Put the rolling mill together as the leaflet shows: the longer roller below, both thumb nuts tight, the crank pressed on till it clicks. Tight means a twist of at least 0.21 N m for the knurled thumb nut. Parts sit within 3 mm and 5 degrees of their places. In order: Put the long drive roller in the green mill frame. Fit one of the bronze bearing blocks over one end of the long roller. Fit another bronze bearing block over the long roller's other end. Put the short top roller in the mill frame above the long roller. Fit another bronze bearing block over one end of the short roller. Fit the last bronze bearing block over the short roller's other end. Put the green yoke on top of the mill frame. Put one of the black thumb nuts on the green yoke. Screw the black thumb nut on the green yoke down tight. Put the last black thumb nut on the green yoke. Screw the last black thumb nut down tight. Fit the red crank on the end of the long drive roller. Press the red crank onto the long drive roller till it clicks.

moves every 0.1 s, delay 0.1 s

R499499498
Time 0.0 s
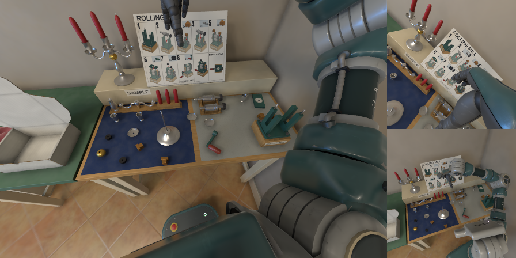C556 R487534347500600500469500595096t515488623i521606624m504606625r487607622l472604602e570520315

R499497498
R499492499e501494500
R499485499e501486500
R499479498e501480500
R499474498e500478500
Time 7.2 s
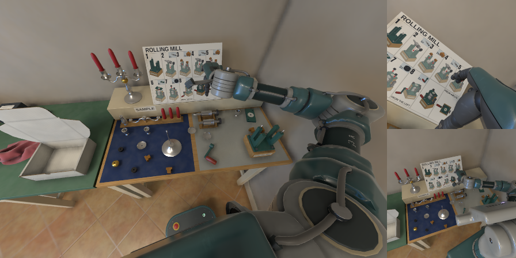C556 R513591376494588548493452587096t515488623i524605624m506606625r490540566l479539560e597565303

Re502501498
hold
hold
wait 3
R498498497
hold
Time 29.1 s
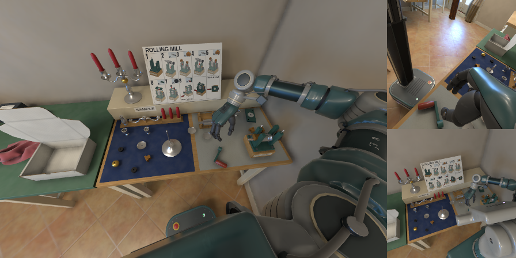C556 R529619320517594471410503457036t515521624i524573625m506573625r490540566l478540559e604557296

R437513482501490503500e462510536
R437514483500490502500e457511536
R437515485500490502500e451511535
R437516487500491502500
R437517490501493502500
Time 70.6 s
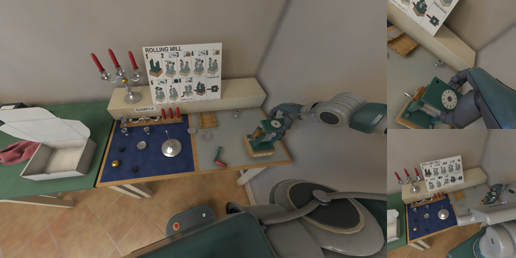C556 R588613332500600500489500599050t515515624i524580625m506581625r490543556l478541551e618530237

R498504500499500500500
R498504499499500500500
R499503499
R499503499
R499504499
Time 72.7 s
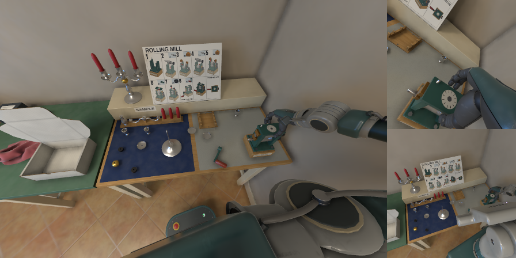C556 R588621333500600498489502599064t514508625i524587625m507587625r490542557l478540552e619533242

R498501500t501500500l500500502
Rr500499505l500500502
R499500500r500500502
Rr500500502
Rl500500502
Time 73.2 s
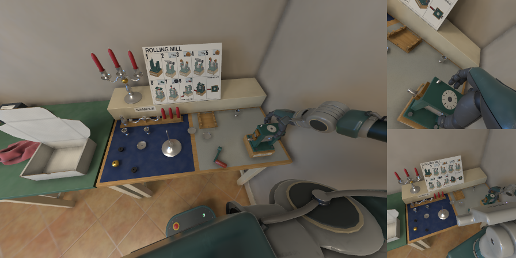C556 R588622333500600498489502599066t515506624i524588625m507588625r490540565l478539557e619533242

R499494499
R498483499
R491479499500498500500t500505500i500495500m500494500l501500501
R479483499500494500500t500511500i500489500m500489500
R463491499500491500500t500512500i500488500m500488500
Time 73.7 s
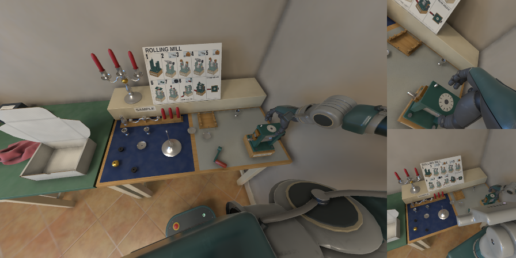C556 R586616333500600498487502599062t515508624i524585625m507585626r490540566l479539559e618531240

R448498499500488500500t500511500i500490500m500495500e504514517
R438505498500487500500t500503500m500495500e505521526
R434509497500486500500t500502500e504524534
R433511495500486500500i499498500
R433513494500487500500t500508498i499495499m500495498r500500498l500500499
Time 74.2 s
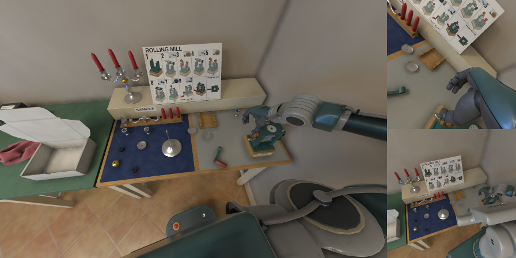C556 R558617332500600498465502594039t515519625i524573625m507574626r490540566l479539559e620538251

R434515492500487500500t500501500i500499500m500499500r500500499l500500501
R435516491501487500500i500501500r500499500
R436517488501487500500t500497501r500500501l500500501
R437519485500488500500t500499500
R438521483500488500500
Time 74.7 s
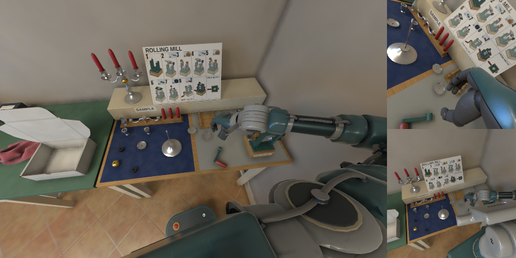C556 R525625327501600499445501583037t515521624i523572625m507572625r490540566l479539560e615556277

R438521482500488501500e467540544
R439522480500488501500e461538541
R440521479501489500500
R440522478501489500500
R439521479500489500500
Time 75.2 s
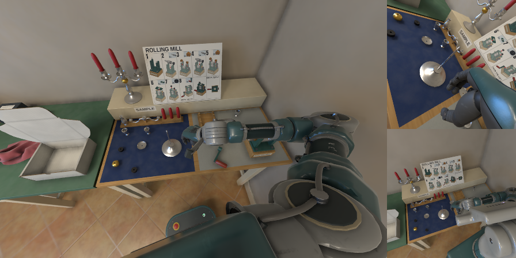C556 R493636318501600500428501570037t515521624i523573625m507572625r490540566l479539560e596578300

R439520480500489500500
R439519481501490500500e443530519
R438519481500490501500e442525515
R437517483500490501500e441521511
R437516483500490501500e441519506
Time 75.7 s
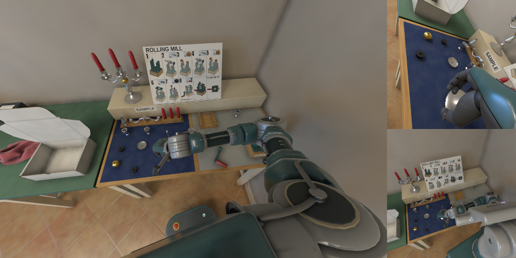C556 R461647308500600499416501555037t515521624i523573625m507572625r490540566l479539560e567596312

R438516483501491500500e440516502
R440514485501492500500e443512499
R444512486500493501500e448508496
R455510489500495501500e459506495
R469507492500497501500e471504495
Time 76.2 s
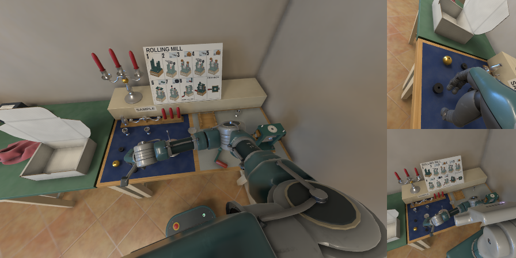C556 R431655300501600500409501542037t515521624i523573625m507572625r490540566l479539560e536604313

R483504495e484502497
R493501497
hold
hold
hold
hold
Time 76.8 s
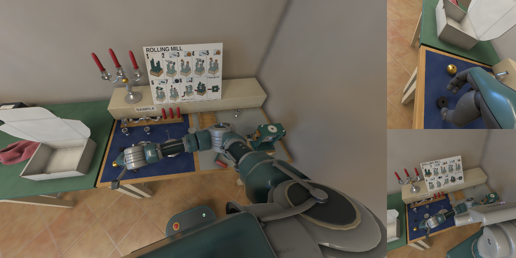C556 R425656299500600500408500540037t515521624i523573625m507572625r490540566l479539560e528605311

hold
R500500499
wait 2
R501508499501499500500
R502515498
R501517498
R500514499t500503500i500497500m500497500
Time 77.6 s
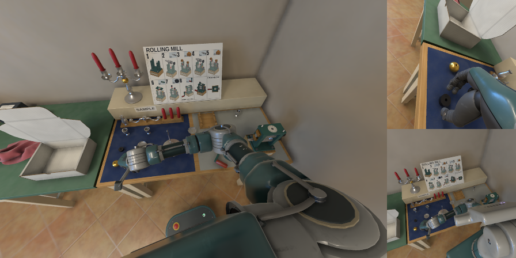C556 R425660299500600500408500539037t515521624i523573625m507572625r490540566l479539560e529606311

R499509499t500508500i500492500m500491500
R500504499t500511500i500490500m500494500
Rt500504500i500495500m500494500
Ri500496500m500496500
Rt500503499i500498499m499496499r500500499l500500499
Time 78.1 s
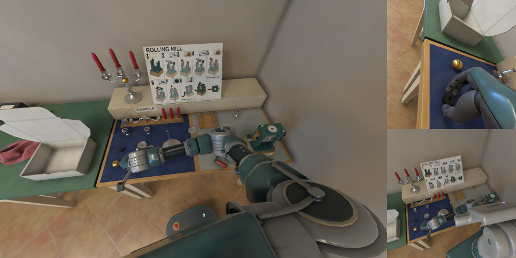C556 R425663299500600500408500539023t515527625i524565626m507565626r490540566l479539560e529608309

Rt501510497i499496498m499496497r500500497l500500497
R500498499t501511497m500497498l501500497
R502491499500501500500t501511497i499496499m500496498r500500497
R506483501500502500500t500509498r500500497l501501497
R518480504500504499500i500495499
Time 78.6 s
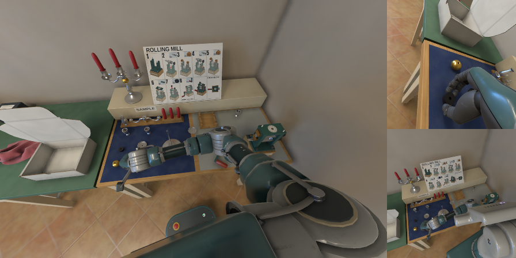C556 R426661299500600500408500540021t515529624i523565625m506564625r490540563l479539557e529608309

R532482507500506499500r500500497e528492508
R546484511500508500500r500500497l500500498e543491507
R555484514500509500500t501510498i499495499m500494499l500500498e553490504
R560485515500509500500t501512497i499494498m500494498r500501497l500500498e558488501
R560486515500509500500t501513497m500493498l500501498e559485497
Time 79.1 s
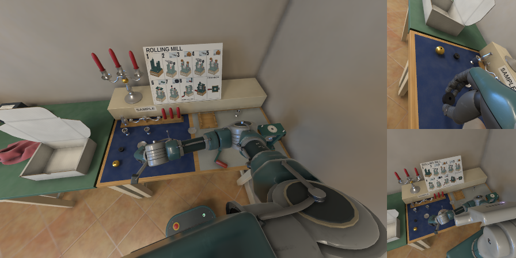C556 R447652305500600500414500552020t515529624i524564625m506564625r490540559l479540553e546604312

R560486516500509499500i499493498e560481493
R560486516500509499500r499501499e559477489
R560487516500509499500l500501499e559474486
R559486516500510500500e558470481
R559484517500510500500t501511497i499495499m500494498r500502499e556465477
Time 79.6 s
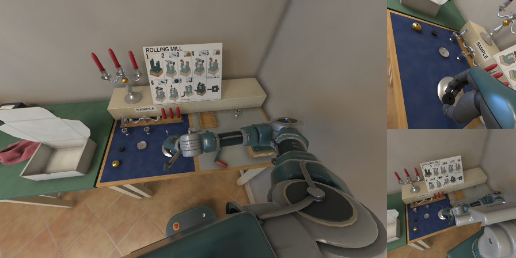C556 R479644313500600500424500565020t515529624i524564625m506564625r490542557l478541551e577593308

R559483517500510499500t501509498i499496499m500495498
R559483516500510499500
R559482515500511500500
R559481514500512500500
R559480513500513500500
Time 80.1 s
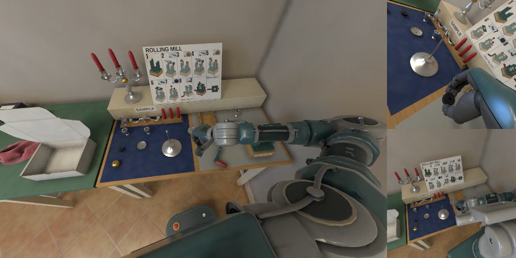C556 R510636322500600500438500579020t515528624i524564625m506564625r490543556l478542551e604574293

R559478511500513500500
R559477508500514500500
R559476505500515500500
R559477502500515500500e512459447
R559477500500515499500e508461446
